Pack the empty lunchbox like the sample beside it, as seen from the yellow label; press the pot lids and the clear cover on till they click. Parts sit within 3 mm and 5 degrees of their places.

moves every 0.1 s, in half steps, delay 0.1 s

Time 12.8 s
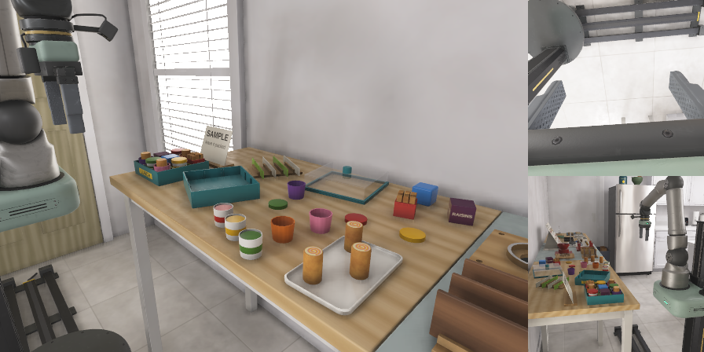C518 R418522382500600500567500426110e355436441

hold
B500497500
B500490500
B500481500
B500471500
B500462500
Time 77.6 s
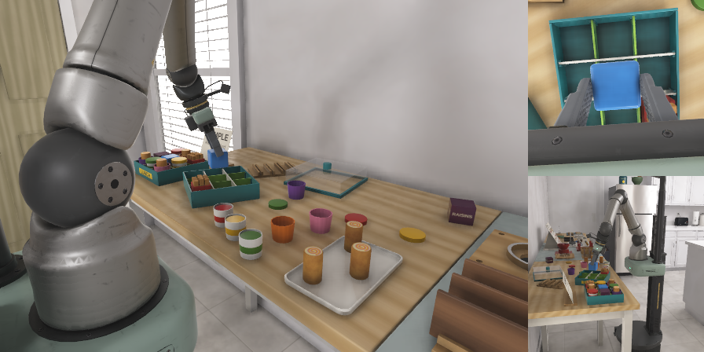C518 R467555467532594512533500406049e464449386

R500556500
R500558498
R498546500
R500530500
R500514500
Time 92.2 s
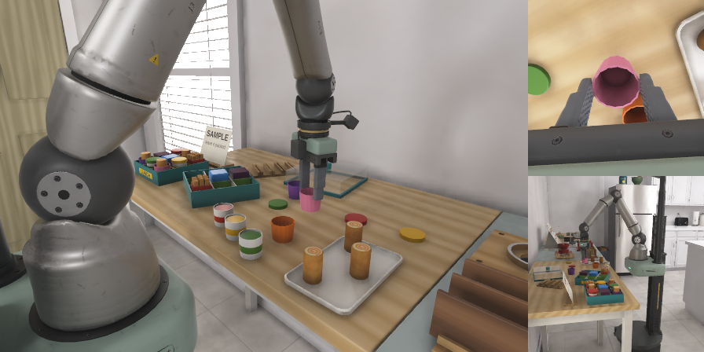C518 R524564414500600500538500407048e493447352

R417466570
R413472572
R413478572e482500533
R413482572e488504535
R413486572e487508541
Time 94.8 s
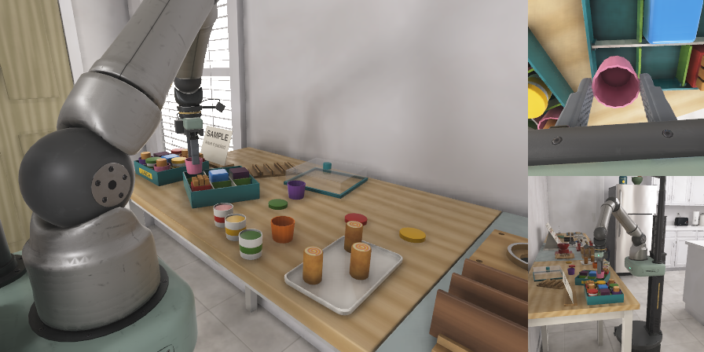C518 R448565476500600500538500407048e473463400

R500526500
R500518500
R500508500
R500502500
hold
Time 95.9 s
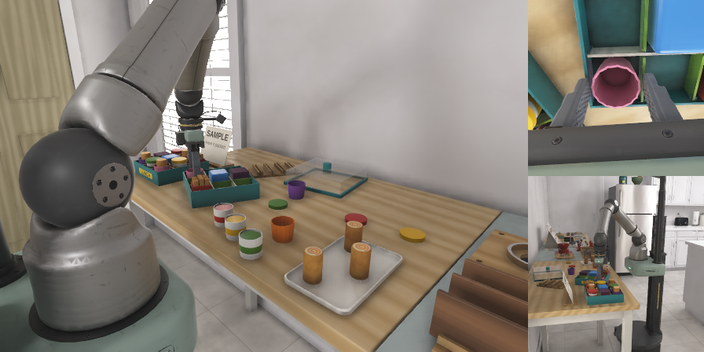C518 R448572476500600500538500407055e473466403

R500470500
R522460495
R561460484500498500500
R594470474
R610482468500496500500e549486455
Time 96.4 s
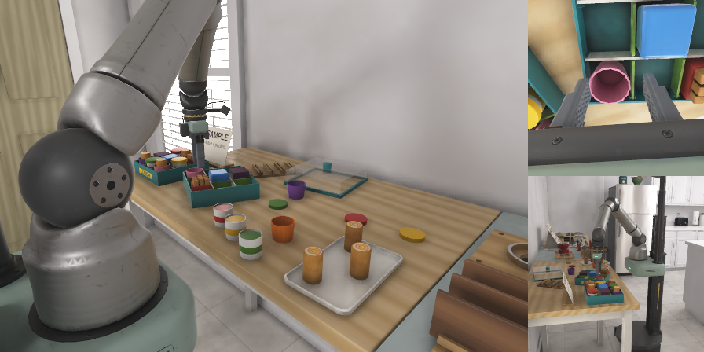C518 R454565474500600500538500408055e475462398

R616492468500496500509e553492458
R620498468500496500500e550496463
R618502468500496500500e548502465
R618506468500496500500e548506467
R618510468500496500500e546510471
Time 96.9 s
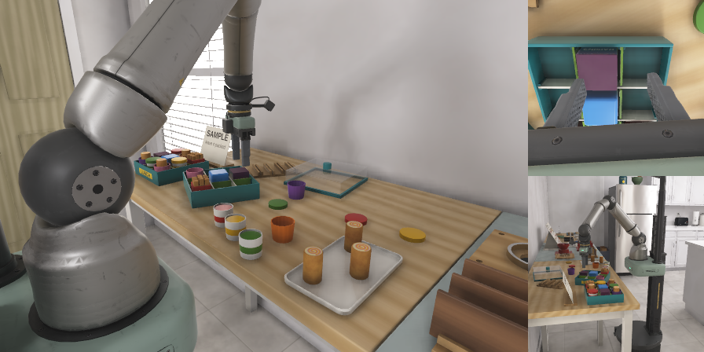C518 R486562465500600500542500409064e489459386

R616514468500496498500e546516475
R606518471500496498500
R589522476
R563526484500498500500
R536526492
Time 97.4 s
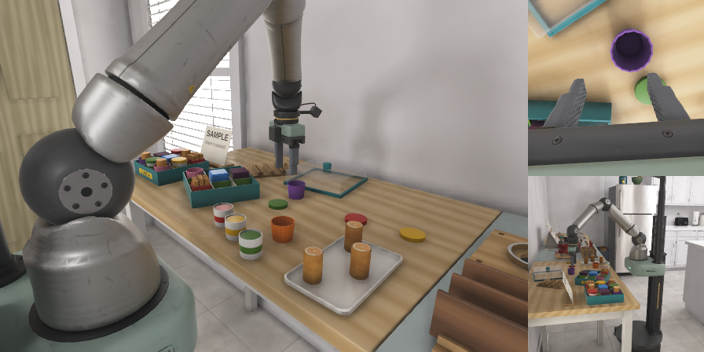C518 R517566457500600500545501411064e501464379

R516518497
hold
hold
R500500500
hold
R500508500
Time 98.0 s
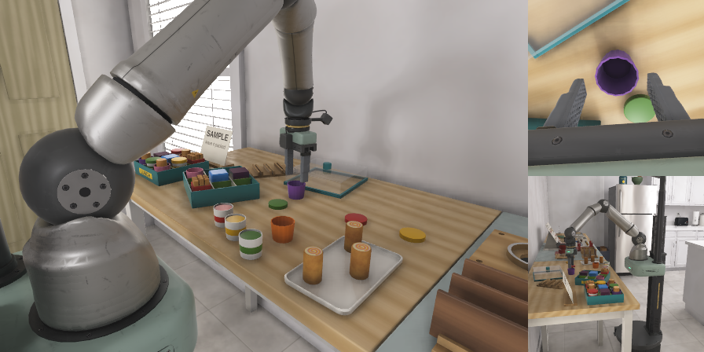C518 R522570456500600500546500411064e504466379

R502520498
R502526498
R500524498
R498516500
R500508502
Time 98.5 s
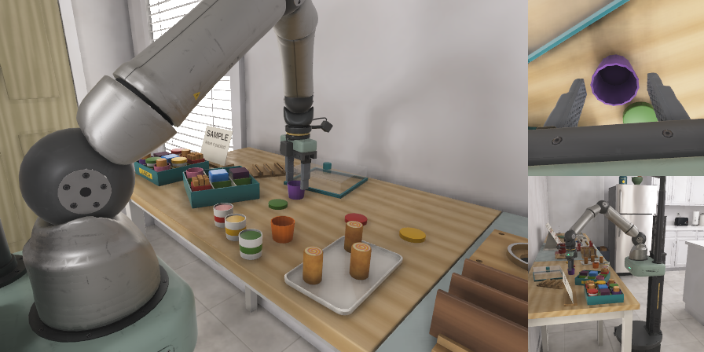C518 R522576456500600500546500411064e505468381

hold
R500500500
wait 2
R500500500498498500483
hold
R500500500500500500500
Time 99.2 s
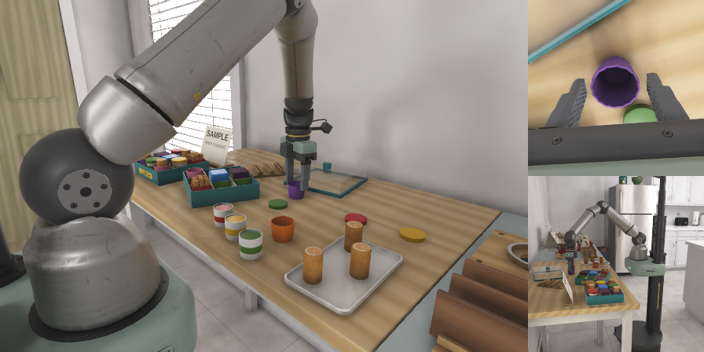C518 R522576456500600500546500411050e505469381

hold
R500500500500500500497
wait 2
R498482500
R494462504500496500500
R477444516500486500500
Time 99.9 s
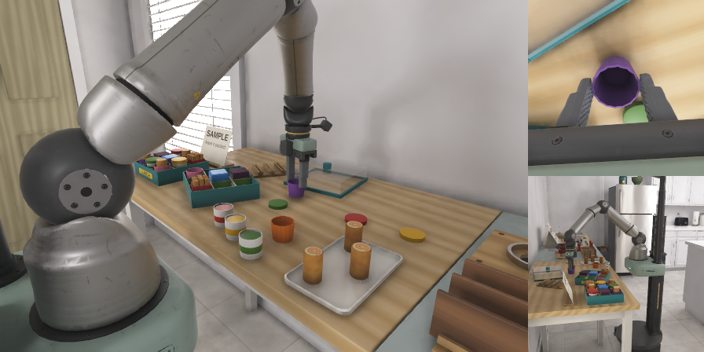C518 R522573456500600500547500412049e505468381

R456434529500474500500e482480497
R433438545500462500500e479488509
R419450554500456500500e474496526
R410464560500454500500e474506536
R408472562500452500500e475512542
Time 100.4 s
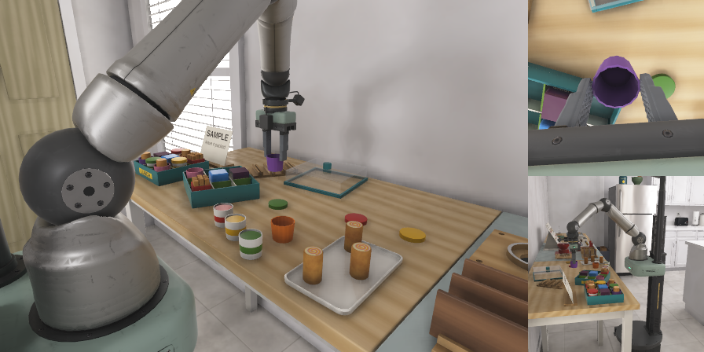C518 R505558467500600500572500431049e499464383

R406482563500452500500e475518548
R408490560500456500500e473524552
R421496551500466500500e475524548
R437502542500476500500e479522540
R458508529500484500500
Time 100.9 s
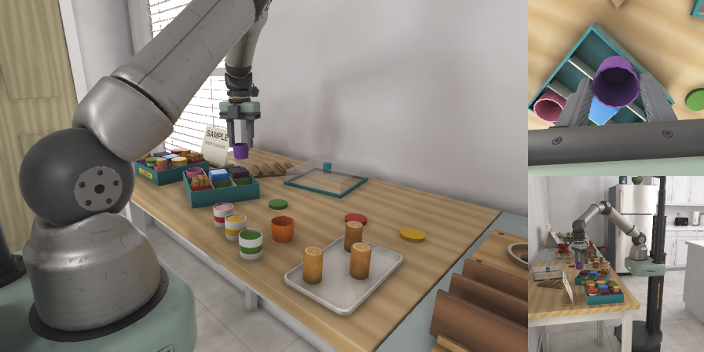C518 R481554483500600500593500464049e492469396

R477514516500492500500
R490508507
hold
hold
hold
R500522498502500500500
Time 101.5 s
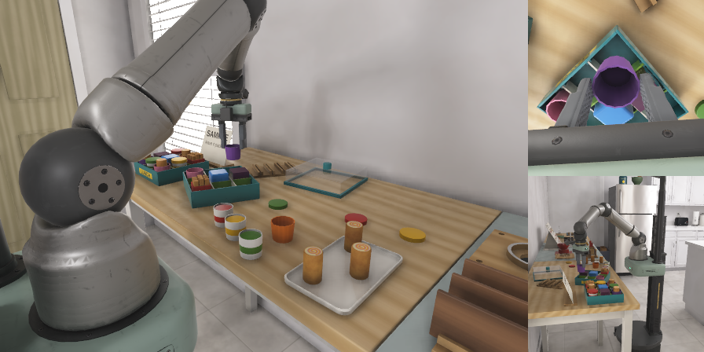C518 R476556486500600499595500469049e489472400

R500544496
R500556498
R500558500
R500546500
R500530500
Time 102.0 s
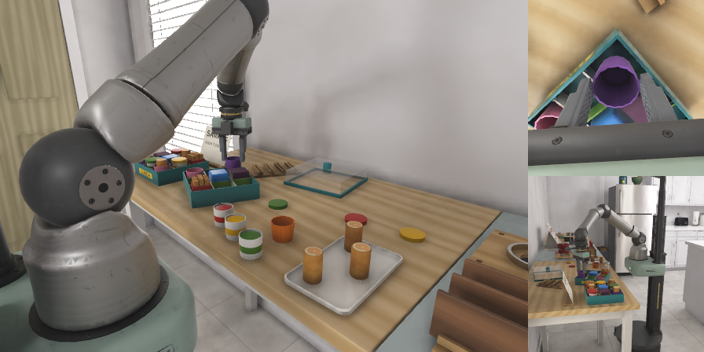C518 R476568486500600500595500469049e490476402

R500514500
hold
hold
hold
R500500500502498500507
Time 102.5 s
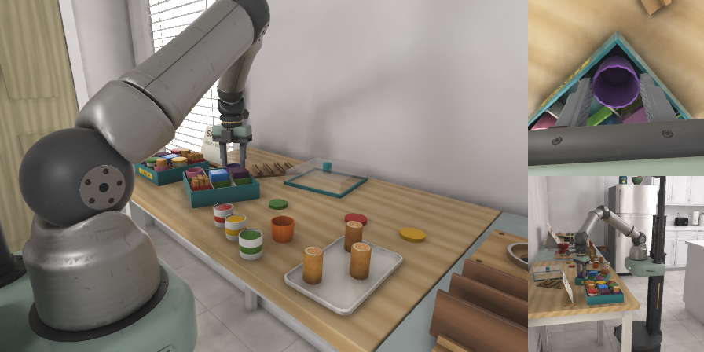C518 R476572486500600500595500469049e490477404

hold
R500498500500500500500
hold
R500498500
R500482500
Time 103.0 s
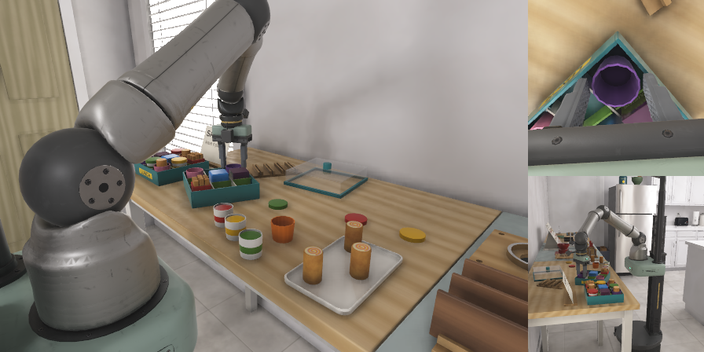C518 R476572486500600501595500470056e491477403

R502464496e503486488
R506448478e506470470
R517444455500502500500e509454451
R529458426
R537480401498502500508
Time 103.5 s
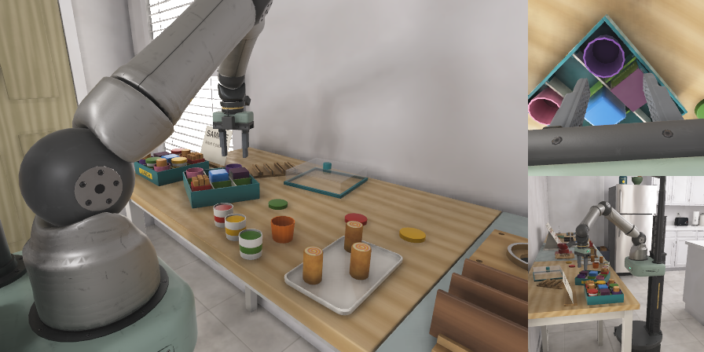C518 R479560478500600501595500469056e492470396

R541494389498504500500
R541498389e510450411
R541502389498502500500e506456413
R543504391498504500500e496460416
R541506391e490462418
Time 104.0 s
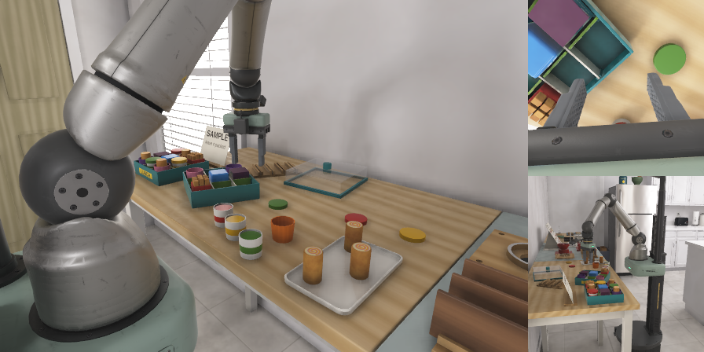C518 R490559448501600501594500467064e494455372

R541510391500504502500
R541514391
R541516393498504500500
R539518395
R537522399498502500500e486486445
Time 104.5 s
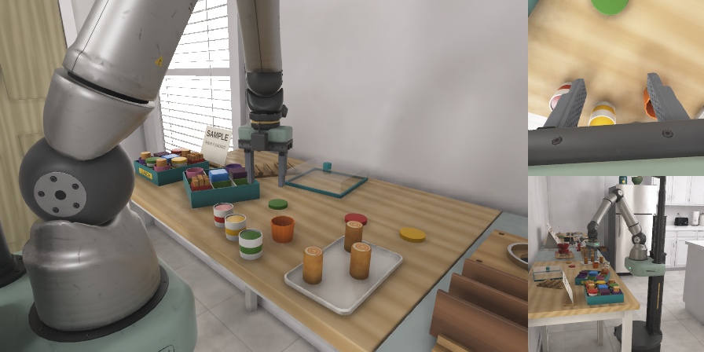C518 R502562418500600501593500463064e490445351

R532526412498502500500
R525528432500502500500
R515526459500502500500
R509522479
R503512492
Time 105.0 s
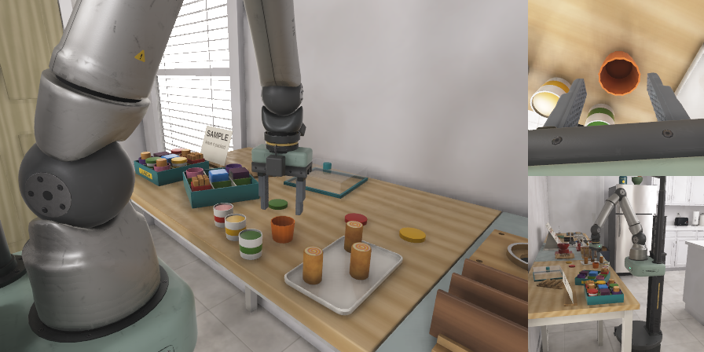C518 R509569399500600501592500462064e488444341

hold
R500500500
hold
R500502502
R502512500
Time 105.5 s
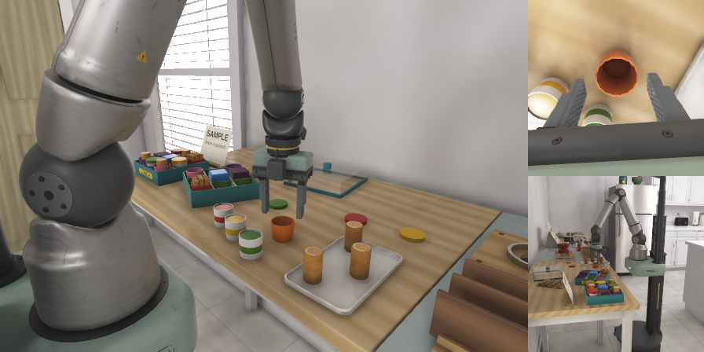C518 R509571398500600500592500462064e489444341

R502524500
R500526500
R500522500
R500514500
hold
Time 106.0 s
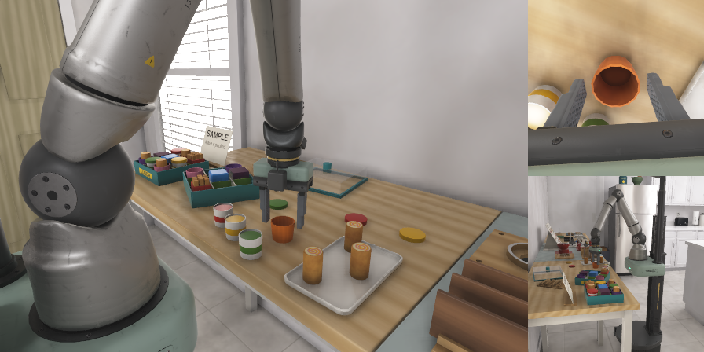C518 R509576398500600500592500462064e493446344

hold
hold
R500500500500500500483
hold
hold
hold
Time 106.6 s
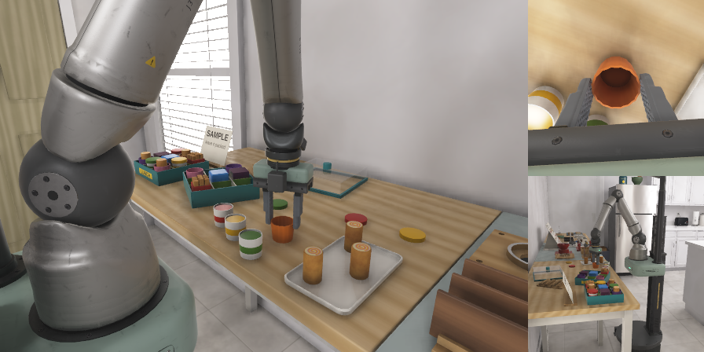C518 R509576398500600500592500462048e494447344

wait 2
R500482500
R498462504
R485446521
R471438544e462482499
R456442565e471488514
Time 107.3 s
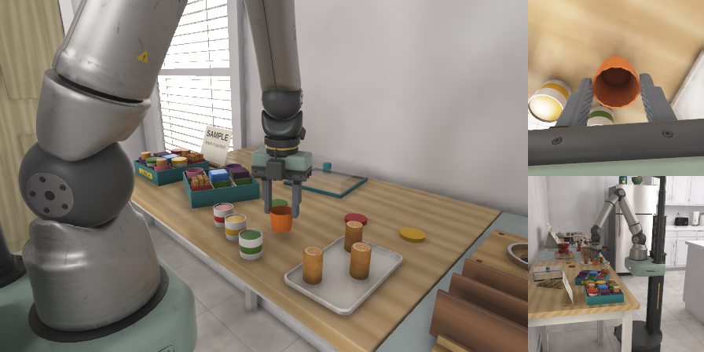C518 R508569400500600500592500462048e488444342

R447452580e484494531
R440462590e497502542
R438472590e505510548
R436480593e512516555
R436484593e514520563
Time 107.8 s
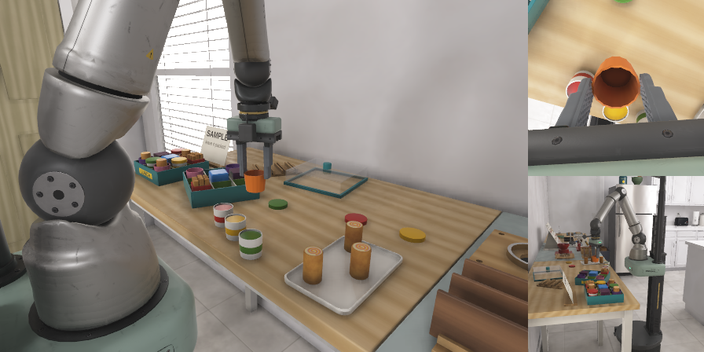C518 R493556422500600500592500462048e484443351

R438490590
R442496588
R449502576
R460508561
R473512540
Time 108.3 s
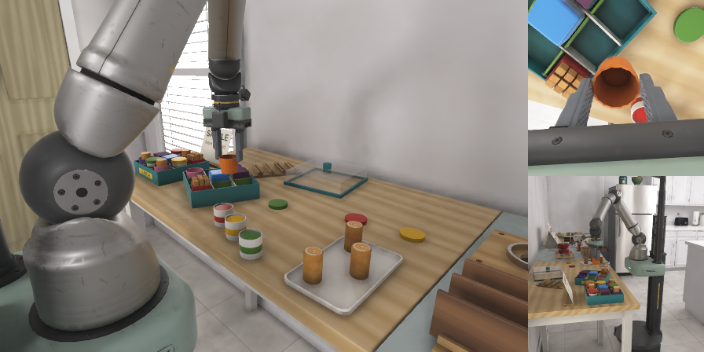C518 R476554447500600500592500462048e487449370

R486514523
R493508509
hold
hold
hold
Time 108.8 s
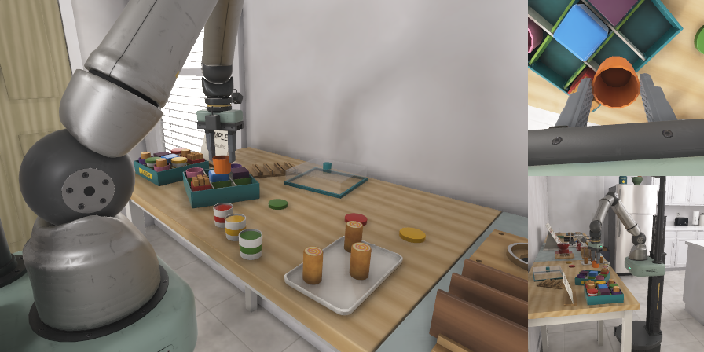C518 R472557453500600500592500462048e487452376

R502522500
R502544500e517518519
R500558500e520524525
R500558500
R500546500
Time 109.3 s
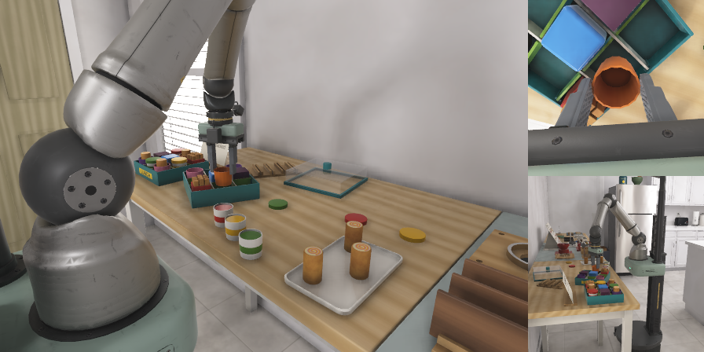C518 R472567452500600500592500462048e490456380

R500530500
R500514500
hold
hold
R500500498500500500507
hold
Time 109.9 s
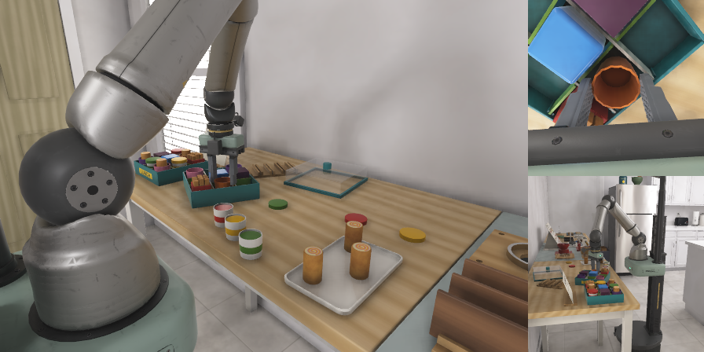C518 R472572453500600500592500462048e491459383

R500500500
hold
R500498500
R500480500
R506462498
R537458483
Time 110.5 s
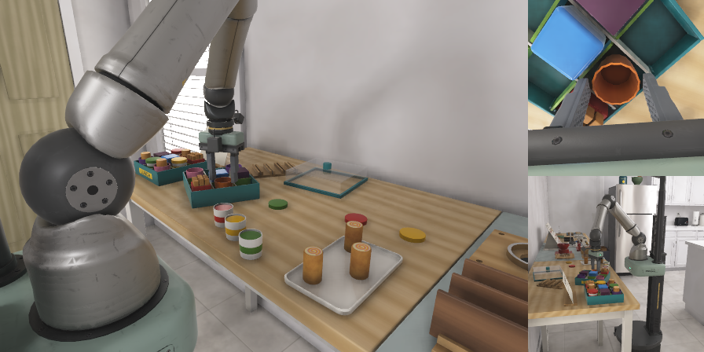C518 R472569452500600500592500462055e490458382

R572462469
R595472457e528488440
R605486453500500500509e534496442
R611496450e532500446
R611498450
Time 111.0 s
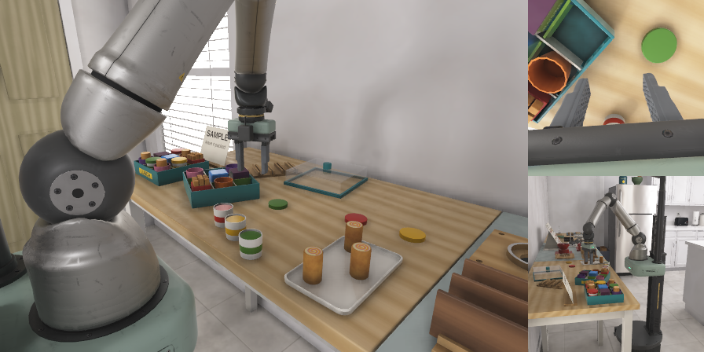C518 R495562442500600500592500462064e495453368

R613502450
R613506450
R611508452e539518461
R611512452e544524463
R611518452e540528469
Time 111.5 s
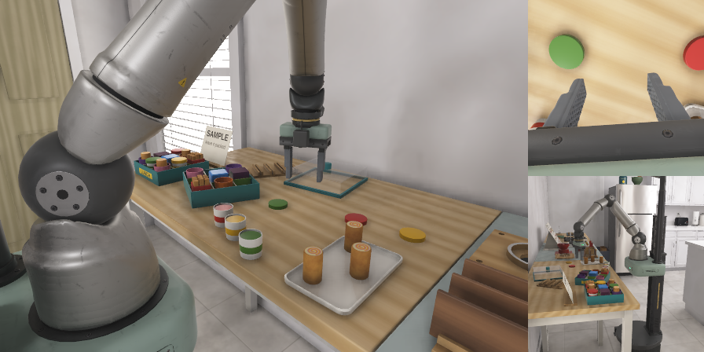C518 R527563429500600500592500462064e505456355

R605524453e540532473
R589528460e539534479
R570532469
R543530483
R520524493
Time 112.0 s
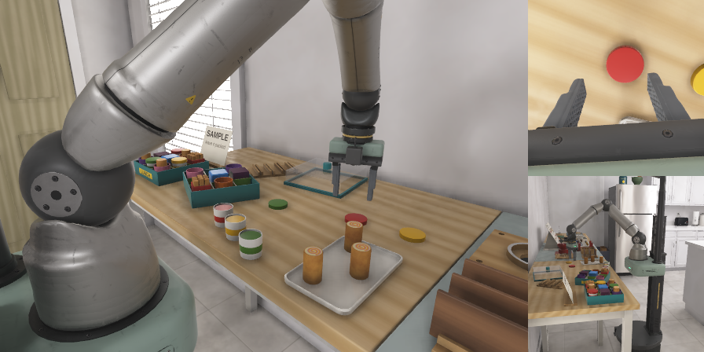C518 R551570418500600500592500462064e516465348

R506514498
hold
hold
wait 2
R500516500
R500532498
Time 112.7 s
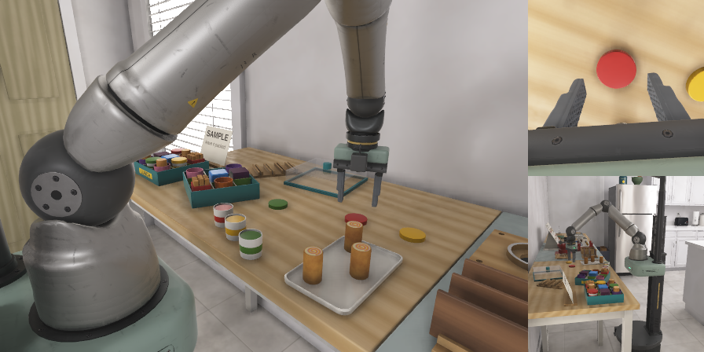C518 R553573417500600500592500462064e518467348

R500538498
R500538498
R500532500
R502522500
R500510500
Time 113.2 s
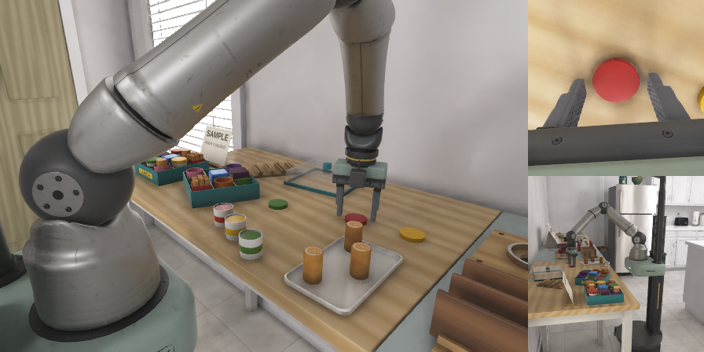C518 R553582417500600500592500462064e520471351

hold
hold
hold
R500500500500500500460
R500500500500500500460
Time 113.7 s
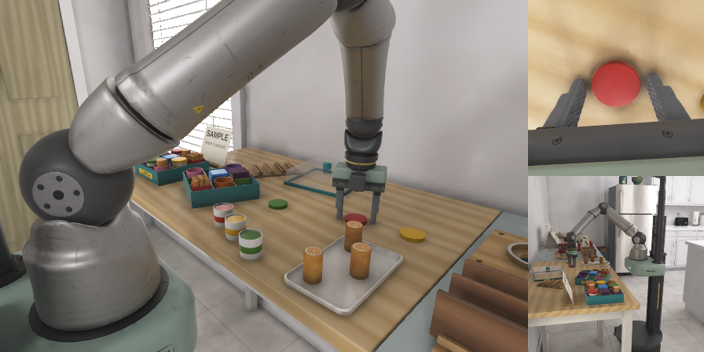C518 R553584417500600500592500462064e521471351

R500500500500500500460
R500500502500500500490
R500500502500500500490
R500500500500500500490
hold
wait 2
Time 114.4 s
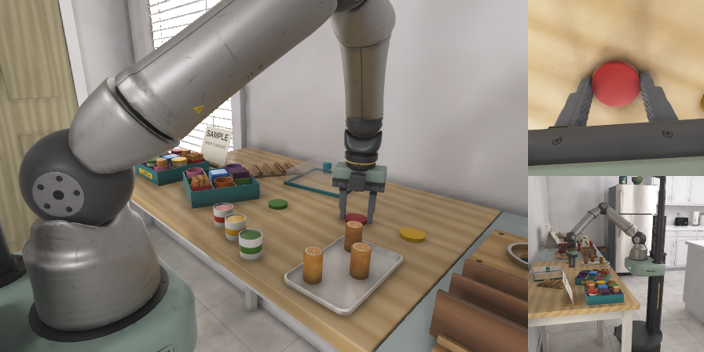C518 R553584417500600500592500462049e521471351

hold
R500480500
R492458501
R462442499e471462484
R430438497
R402444497
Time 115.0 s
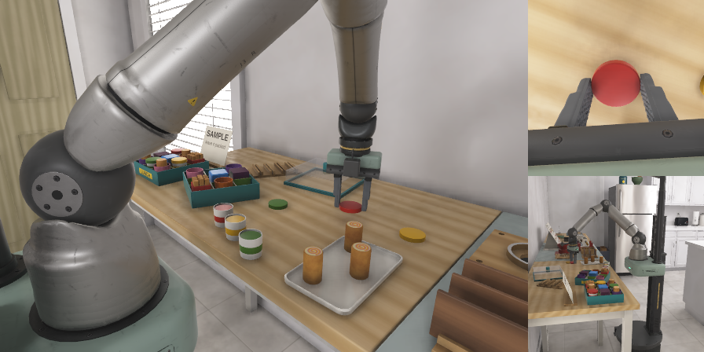C518 R547574417500600500592500462049e517466349

R386456500
R380468498
R377476496
R375484496e438460502
R376488498
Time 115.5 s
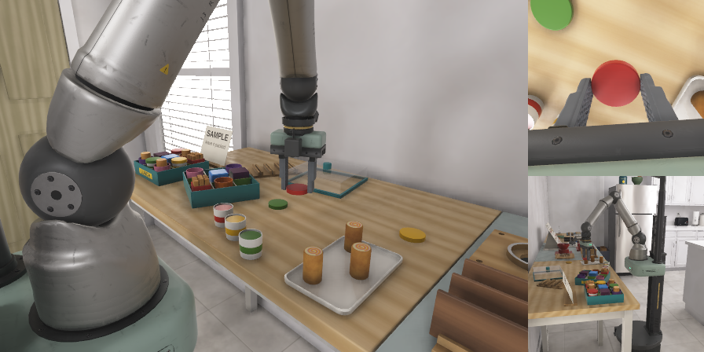C518 R515564416501600500592499462049e498449348

R378494498
R378498498
R392504497
R414510500
R444516500
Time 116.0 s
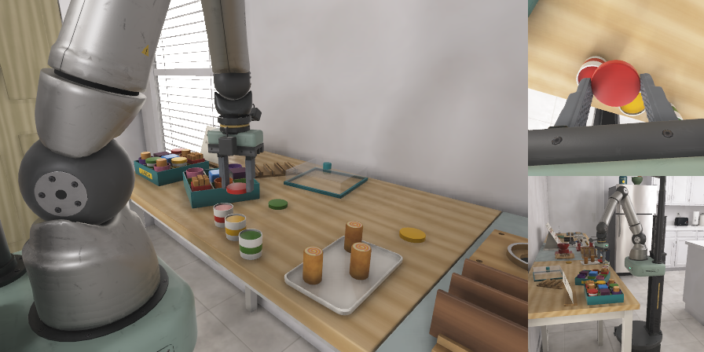C518 R483563415501600500592499462049e480441351

R468516500
R486510501
hold
hold
hold
R500516500
